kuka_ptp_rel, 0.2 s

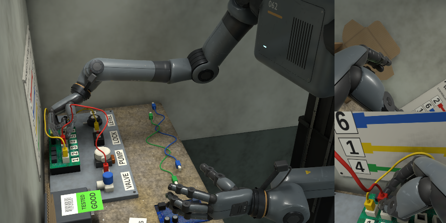R joints 15 21 10 79 54 -57 9, 640 -324 106, 14 65 -75, 98 -21 0, 0, tips 22 35 124, 25 59 125, 6 43 67, -13 40 59. L joints -30 30 -26 119 19 16 84, 446 137 218, 47 -88 8, -88 -47 -4, 96, tips 17 13 122, 29 -106 123, 6 -107 125, -18 -107 121. Torso joints 791. Base. Camera 788 773 788, -36 -80 -49, -92 40 2

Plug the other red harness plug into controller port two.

R: PTP_REL {A1 0.09, A2 0.03, A3 0.01, A4 -0.18, A5 0.06, A6 0.02, A7 -0.07}
L: PTP_REL {A1 0.06, A2 -0.06, A3 -0.01, A4 -0.04, A5 -0.01, A6 -0.07, A7 -0.02}
